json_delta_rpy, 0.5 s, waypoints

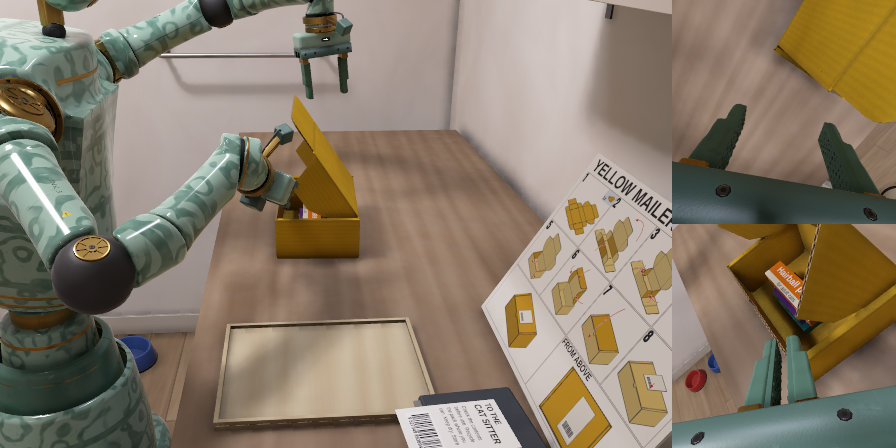R 476 -88 128, 27 77 -57, 87 -45 -20, 7. L 588 180 263, 10 -1 -99, -96 -28 -9, 67. Base. Camera 473 -1164 542, 9 91 -40, 100 -10 1

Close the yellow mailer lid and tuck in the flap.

{"right": {"position": {"x": 9.8, "y": 5.3, "z": -19.4}, "rotation": {"roll": 9.8, "pitch": -16.8, "yaw": 19.2}, "grip": 0.00}, "left": {"position": {"x": -1.5, "y": -105.3, "z": 6.6}, "rotation": {"roll": 1.0, "pitch": 5.9, "yaw": -19.9}, "grip": 0.67}}
